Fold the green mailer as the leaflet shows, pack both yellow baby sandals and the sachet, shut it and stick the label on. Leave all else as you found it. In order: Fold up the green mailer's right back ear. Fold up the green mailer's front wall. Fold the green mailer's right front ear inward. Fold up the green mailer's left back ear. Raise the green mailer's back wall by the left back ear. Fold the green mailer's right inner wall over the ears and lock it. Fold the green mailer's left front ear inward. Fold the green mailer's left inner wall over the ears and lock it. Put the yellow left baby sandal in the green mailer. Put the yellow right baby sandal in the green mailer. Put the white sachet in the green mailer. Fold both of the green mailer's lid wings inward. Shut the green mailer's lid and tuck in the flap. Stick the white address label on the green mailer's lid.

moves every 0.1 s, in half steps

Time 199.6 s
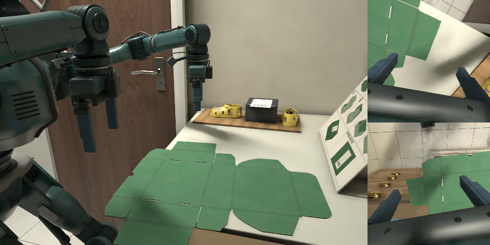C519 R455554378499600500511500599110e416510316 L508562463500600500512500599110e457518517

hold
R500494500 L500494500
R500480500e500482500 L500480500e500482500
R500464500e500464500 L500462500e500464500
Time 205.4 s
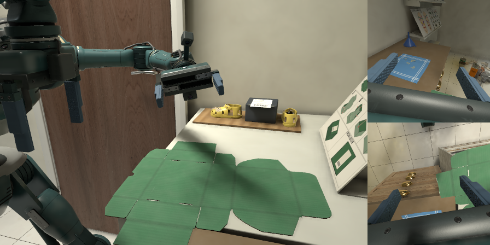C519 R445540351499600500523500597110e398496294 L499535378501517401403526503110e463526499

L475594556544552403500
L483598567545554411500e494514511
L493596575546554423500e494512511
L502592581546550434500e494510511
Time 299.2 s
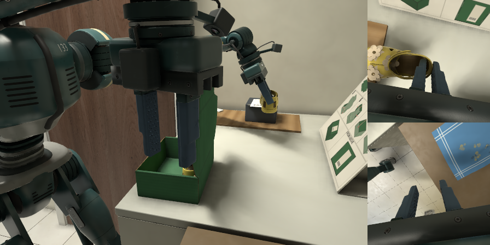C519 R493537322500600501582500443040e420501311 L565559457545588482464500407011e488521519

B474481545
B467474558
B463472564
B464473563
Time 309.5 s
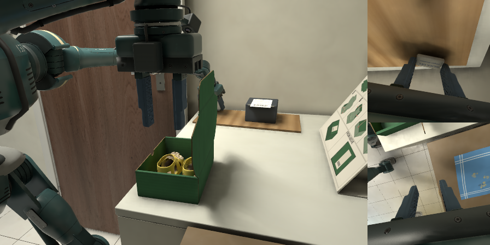C519 R489537347500600500594500466040e423501318 L536588550535586536429500570046e444527526

Re500502500 L465424450e460462535
L463436438498498502500
L460456414495494503500
L454472391491490504500
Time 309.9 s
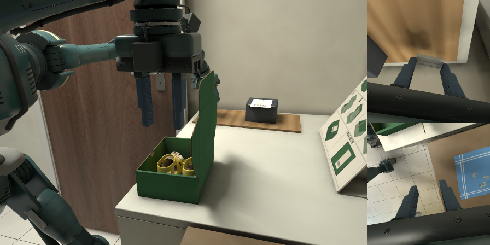C519 R489537347500600500594500466040e423502318 L528577535534587535427501568046e437521532

L448482376491488504500
L450486373491488504500
L450490371489488506500
L450490371489488506500e525490481
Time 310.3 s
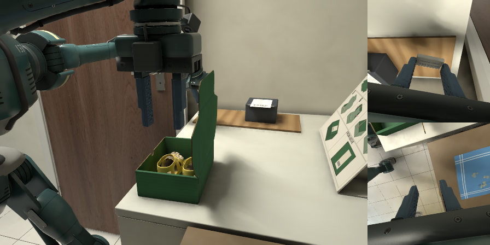C519 R489537347500600500594500466040e423502318 L517573509528591531421503562046e437520532

L449490367489488506500e530486476
L449490367489488504500e536484468
L451490367489486506500
L455492368491486506500
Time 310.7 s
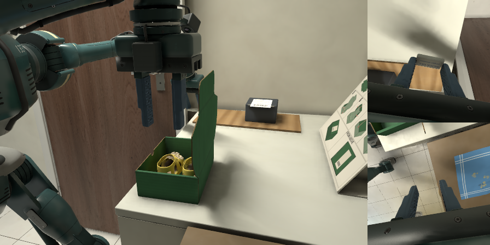C519 R489537347500600500594500466040e423502318 L506571483522594527416504554046e444517526

L459494367491488506500
L459496366489488506500
L463496365489488506500
L467498366491488506500
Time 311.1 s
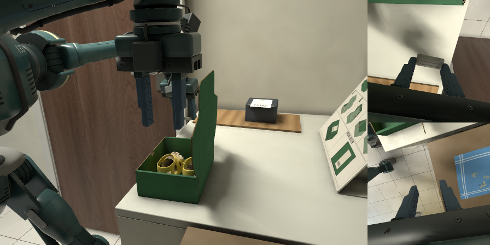C519 R489537347500600500594500466040e423502318 L498570455516596523411504546046e455516513

L471500365491488506500
L471500365491488506500e545492401
L473502367491488506500
L473500365491488506500
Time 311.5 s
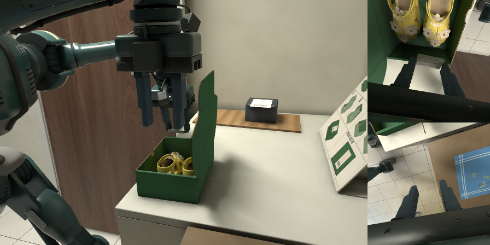C519 R489537347500600500594500466040e423502318 L491570427510598519407502538046e464515492

L473502367491488506500
L475500364491488504500
L475500364491486504500
L474502373493488506500
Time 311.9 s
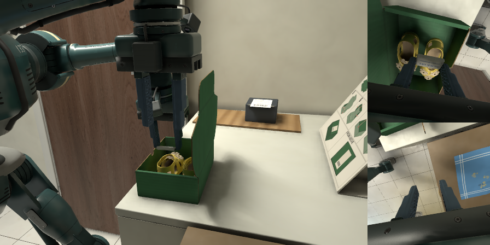C519 R489537347500600500594500466040e423502318 L485570399504599514404500529046e467516468

L484502420495492503500
hold
hold
hold
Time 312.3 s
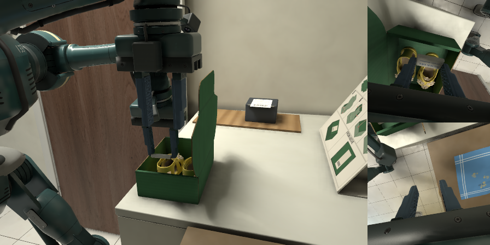C519 R489537347500600500594500466040e423502318 L484571392503599512403500526046e467517459

L500500500
hold
L503512504500502500500
L506536509
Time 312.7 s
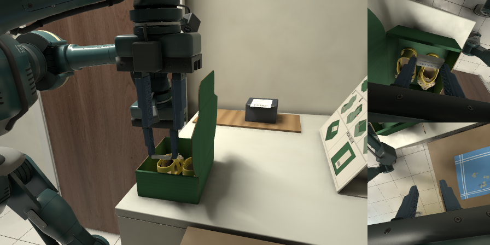C519 R489537347500600500594500466040e423502318 L484572393503599512404500527046e467517460

L506556511
L504566509
L504568507
L503566505
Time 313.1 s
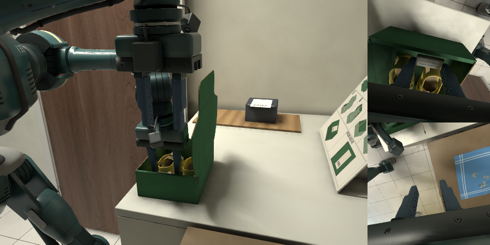C519 R489537347500600500594500466040e423502318 L485586395503599512404500527046e467524461

L503556504
L500542502
L500526502500502500514
hold
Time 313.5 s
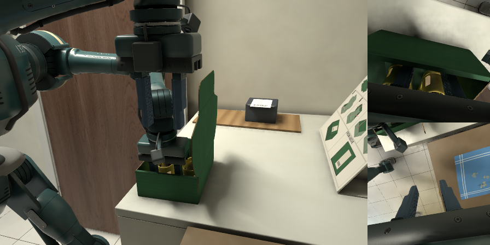C519 R489537347500600500594500466040e423502318 L485594395503599512404500528051e467528461

hold
hold
hold
hold
L499472496
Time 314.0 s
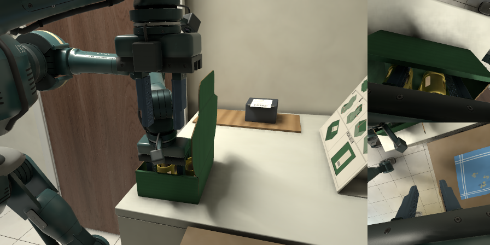C519 R489537347500600500594500466040e423502318 L485593395503599512404500528060e467528461

L499442494
L498414492
L498404502500498500480
L506406531498498500500
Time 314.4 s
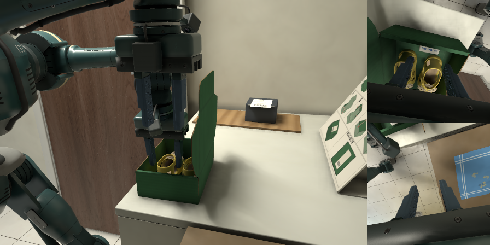C519 R489537347500600500594500466040e423502318 L485576395504599512404500527050e467521461

L513418565496500501500
L520430590495500503500
R501500504 L523438604493500504500
R508500521 L524444611493500504500
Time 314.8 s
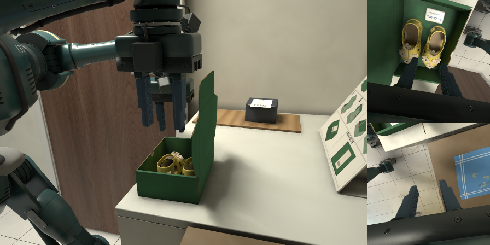C519 R489537347500600501594500466040e423502318 L490561414502600507404500527040e467514479

R517502542 L525444613494500501500
R519502555 L525446615494498501500
R519502553500498500500 L526448611495498503500e466482586
R519502551 L530450600495498503500
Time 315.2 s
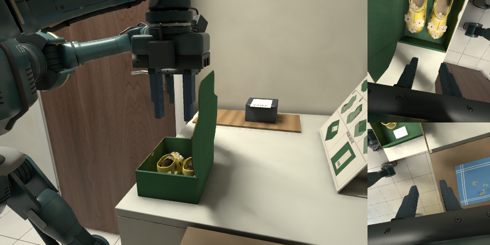C519 R493537358500600500595500467040e427501326 L495550437501600502404500526040e461511499

R521504553 L539450582495498503500
R521504553 L556458544496498503500
R521502553 L576462503498496500500
R520502551500498500500 L589464468502494500500
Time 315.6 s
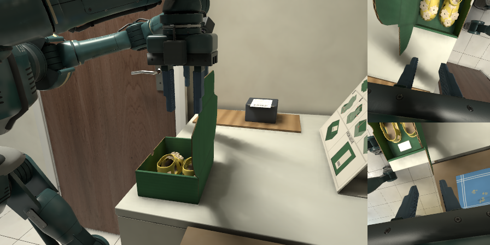C519 R498537369500600500595500467040e431501336 L509541444499600499403500524040e460508501

R518502547 L589468456502492500500
R510502531 L557480468
R505500513 L524492487
hold
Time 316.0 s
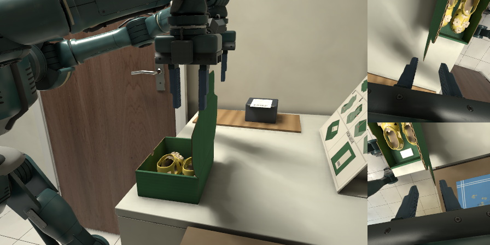C519 R500538375500600500595500468040e434501344 L518537439499600500402499521040e464504485

hold
R507538493500494502497 L509542496500506500497
R511574485501490504500 L515578493502512502500
R512582487501494504497 L513586495503510504497
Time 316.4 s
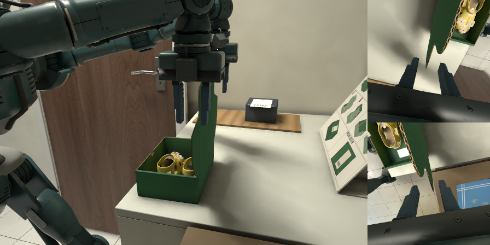C519 R501547373498600501596502472034e434505343 L520547438499600501404498526034e465508485

R505558495500498502500 L505562497
R498528500500498500497 L498532500500500500497
R498510500
R500502500500500500497 L502500500500500500497
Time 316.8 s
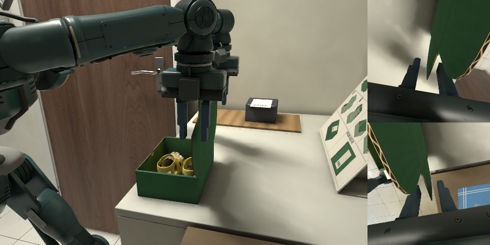C519 R501553373498600501596502473028e435509342 L520554438498600501404498527028e465512486

hold
R500500500500500500497 L500498500500500500497
hold
R500498500500500500497 L500500500500500500497
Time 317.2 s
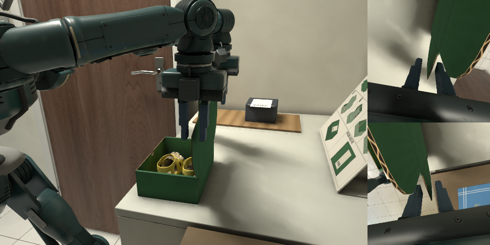C519 R501553373498600501596503473022e435509342 L520553438498600501404498527022e465512485

hold
R500500500500500500497 L500500500500500500497
R500500500
R500500500500500500497 L500500500500500500497
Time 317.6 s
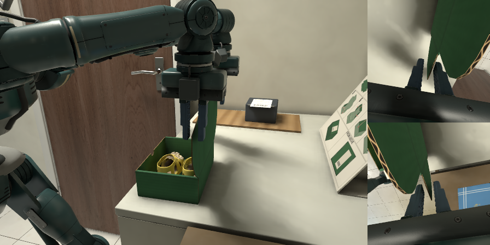C519 R501553373498600501596503473016e435509342 L520553437498600501404498527016e465512485

L500500500
R500500500500500500497 L500500500500500500497
hold
R500500500500500500497 L500500500500500500497
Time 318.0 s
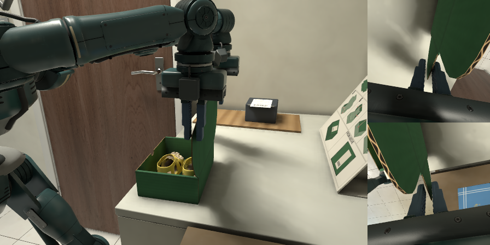C519 R501553373498600501596503473010e435509342 L520553438498600501404498527010e465512485

hold
R500500500500500500497 L500500500500500500497
hold
R500500500500500500497 L500500500500500500497
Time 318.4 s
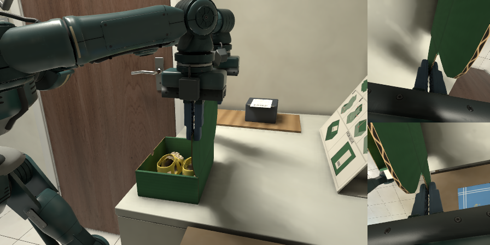C519 R501553373498600501596503473001e435509342 L520553438498600501404498527002e465512485

hold
hold
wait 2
R491500506500526498500 L488500502500474498500
R480500510497554495500 L476500505499448496500
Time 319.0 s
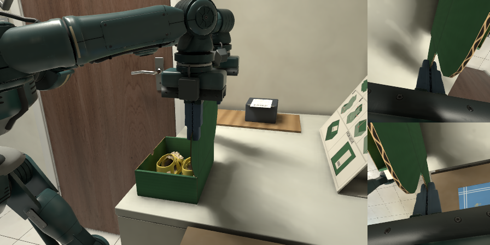C519 R501553373498600501594502467001e435509341 L520553438498600501402498521001e465512486

R475500515498566492500 L472500502497434495500
R476502515499566494500 L471500500497434495500
R481502516501566496500 L474500495497434495500
R481502518501566496500 L476500493495434497500
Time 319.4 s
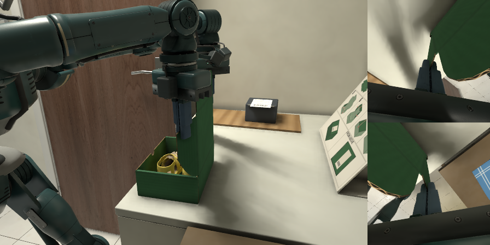C519 R496553376503600499569498428001e433508335 L514553438503600500403503475001e463512494

R486502519501566496500 L478500490495434497500e493492516
R488502521502566498500 L477500488496434499500
R490500522504566497500 L479500488496434499500
R490502522504566497500 L483500485495434497500
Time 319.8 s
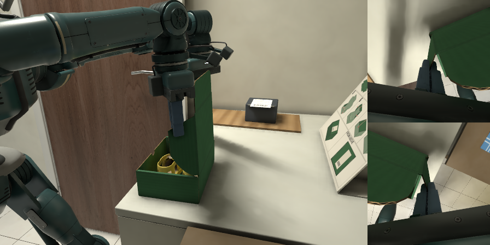C519 R493553380505600498528497404001e432507334 L509554436505600499426503433001e462511496

R492502522503566495500 L485502485493434497500
R494502522505566493500 L484502483493434495500
R493506524504564489500e496486499 L480504484490436490500
R488508523502560481500e494484493 L477508488488442482500
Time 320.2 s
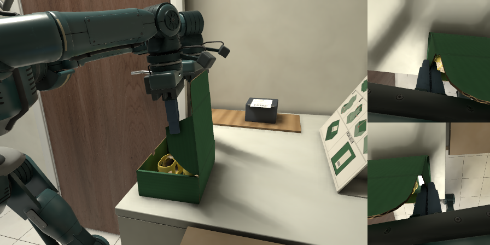C519 R492554385510599497482499402001e432505335 L506554433510599497464501407001e462512498

R475516519497540466500 L471518498485462468500
R464526513491518453500 L465526507485482454500
R459534510487504447500 L460536512485496446500
R461538510485500446500 L462540514485500446507
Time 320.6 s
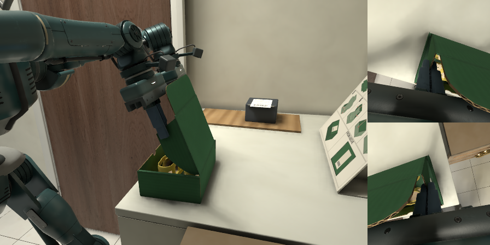C519 R485559388539591488465503406001e429502329 L499559433539591489480497402001e456515511

R467544507483498446500 L468546513487502445500
R471542506482496451500 L472544512490504449500
R480528504490496469500 L479528508493504467500
L491512504
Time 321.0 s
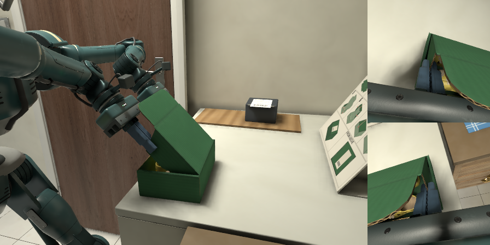C519 R479567390567572481469504405001e430502330 L493567435567572481477496403001e449522521

hold
hold
R500500500500502500513
hold
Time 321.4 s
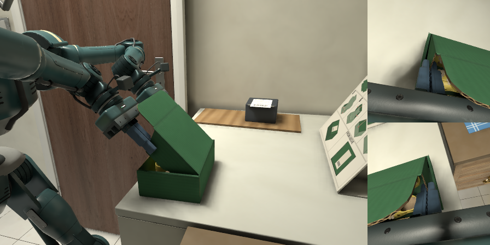C519 R479567390567572481469504405001e430503330 L493567435567572481476496403001e449523521

R500500500500500500500
R500500500
R498496500
R483480506500498500500
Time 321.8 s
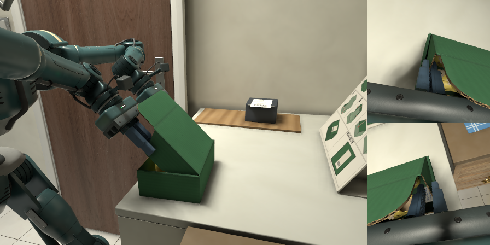C519 R479567390567572481469504405013e430502330 L493567435567572481477496403001e449523521

R470466504504492497516e485472485
R471472477517480494500e454474426
R478488443533466491517e416508358
R481496436557464501500e381542326
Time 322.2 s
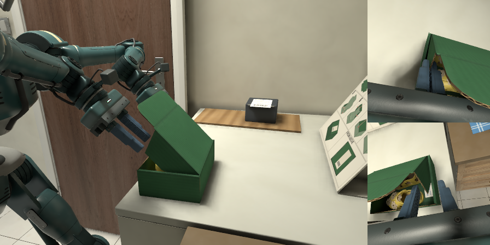C519 R474562385571570499482516403038e421500316 L493567435567572481477496403001e449523521

R480494453579472519500e364558342
R487484476585484528500e383548393
R492478491578494533500
R497478505571500537500e454544466
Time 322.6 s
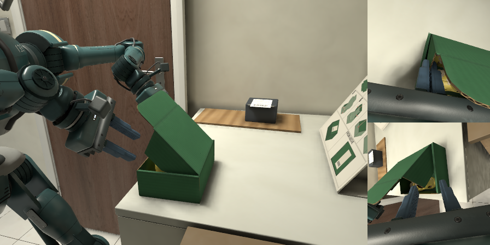C519 R470560379557567547487564424039e397509292 L493567435567572481477496403001e449523521

R498474511571502541500e471574475
R498474511577502546500e476592480
R498468511581502549500
R498468513581502549500
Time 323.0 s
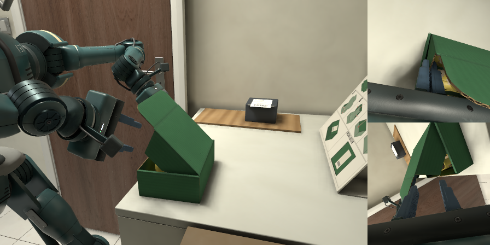C519 R470554381540548578462586467039e392525289 L493567435567572481477496403001e449523521

R498466513579502549500
R502468518573502547497
R508472529563502540496
R514482548546502527497
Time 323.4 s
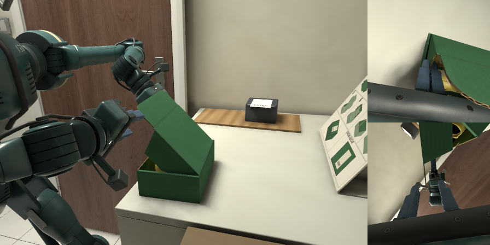C519 R471547385532514594435575511035e392540291 L493567435567572481477496403001e449523521

R519494564523500512500
R518502560507500503497
R509502533
R502502508500500500497
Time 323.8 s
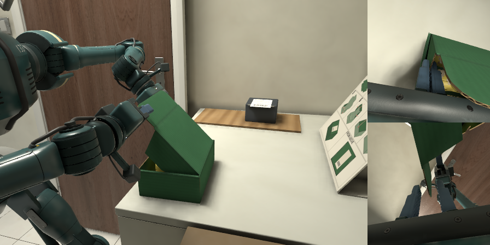C519 R474547395532506595431570519030e399545296 L493567435567572481477496403001e449523521

hold
R500500500500500500497
hold
R500500500498500500497
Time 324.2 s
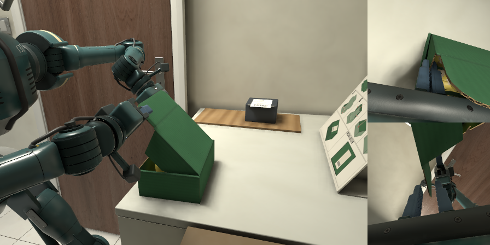C519 R474547395531506595431570519024e399545296 L493567435567572481477496403001e449523521

hold
R500500500500500500497
hold
R500500500500500500497
